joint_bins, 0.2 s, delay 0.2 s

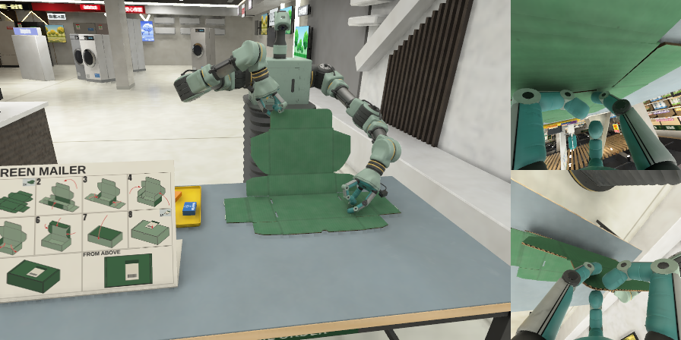R joints 87 37 -61 107 -116 117 124, 458 -102 272, 0 38 -92, 0 92 38, 10, tips 0 2 146, 16 9 108, -16 9 108. L joints 67 17 -66 37 -100 65 26, 721 106 16, 32 -58 -75, 79 60 -13, 10, tips 0 0 146, 16 -9 108, -17 -10 108. Torso joints 324. Base. Camera 1610 -357 553, -91 14 -39, 15 99 2

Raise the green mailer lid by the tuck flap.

138 110 114 72 128 127 91 25 128 128 128 128 128 128 128 128 128 128 128 128 128 128 128 128 38 128 128 128 128 128 128 128 128 128 128 128 128 128
